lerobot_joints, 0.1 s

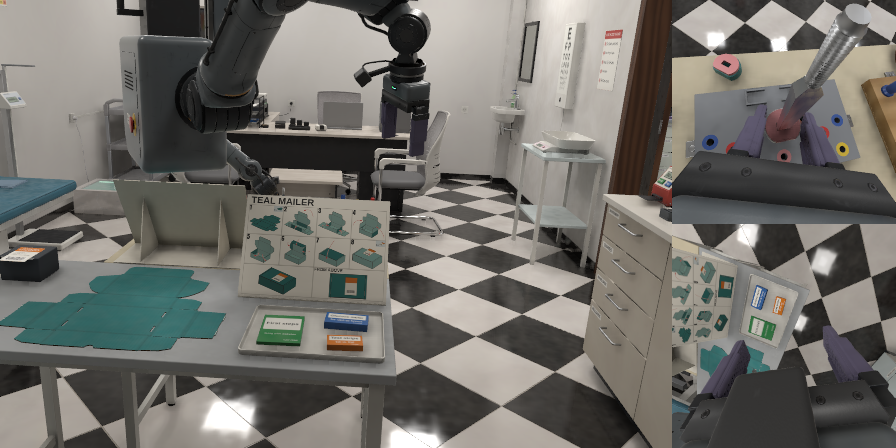R joints 5 126 14 124 -66 42 140, 374 -359 517, 12 19 -97, 2 -98 -19, 94. L joints 40 71 -82 85 -12 -42 -57, 493 602 77, 52 48 -71, 67 -74 0, 42. Torso joints 557. Base. Camera -249 -1339 681, 43 86 -28, 90 -43 4
{"right_j1.pos": 4.7, "right_j2.pos": 125.8, "right_j3.pos": 13.6, "right_j4.pos": 123.6, "right_j5.pos": -65.8, "right_j6.pos": 42.2, "right_j7.pos": 139.8, "right_grip.pos": 100, "left_j1.pos": 40.2, "left_j2.pos": 71.5, "left_j3.pos": -82.5, "left_j4.pos": 85.2, "left_j5.pos": -11.6, "left_j6.pos": -42.2, "left_j7.pos": -56.6, "left_grip.pos": 45, "t1.pos": 556.7, "forward.pos": 0.0, "left.pos": 0.0, "turn_left.pos": 0.0}

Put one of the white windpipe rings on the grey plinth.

{"right_j1.pos": 4.7, "right_j2.pos": 125.7, "right_j3.pos": 13.7, "right_j4.pos": 123.7, "right_j5.pos": -65.7, "right_j6.pos": 42.2, "right_j7.pos": 139.9, "right_grip.pos": 100, "left_j1.pos": 38.6, "left_j2.pos": 68.3, "left_j3.pos": -83.6, "left_j4.pos": 80.5, "left_j5.pos": -8.1, "left_j6.pos": -40.7, "left_j7.pos": -57.7, "left_grip.pos": 35, "t1.pos": 556.7, "forward.pos": 0.0, "left.pos": 0.0, "turn_left.pos": 0.0}
